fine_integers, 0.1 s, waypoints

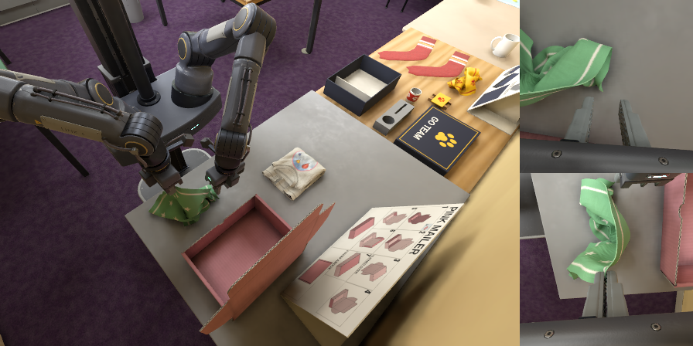R 436 -178 182, 0 0 -100, 100 0 0, 2. L 471 -39 74, -14 -14 -98, 0 99 -14, 29. Base. Camera 867 -265 832, -39 39 -83, 68 73 2
43619,-17788,18167,22214,22213,25,175,47089,-3943,7411,-132,-29941,2061,2867,0,0,0

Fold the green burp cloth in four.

43654,-17760,18131,22234,22155,23,0,48068,-4745,5257,-138,-29952,2197,2167,-17,78,-2
